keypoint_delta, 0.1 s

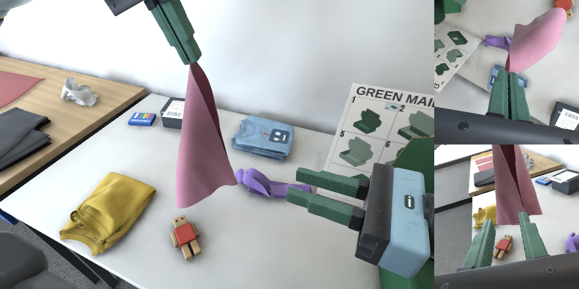R 114 233 181, -82 20 54, 55 0 83, 31. L -37 95 297, 40 91 3, -87 38 31, 1. Base. Head 23 41. Camera 1275, 0 66 75, 100 0 0

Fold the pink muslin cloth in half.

L500500500504498499496502501 B500500500
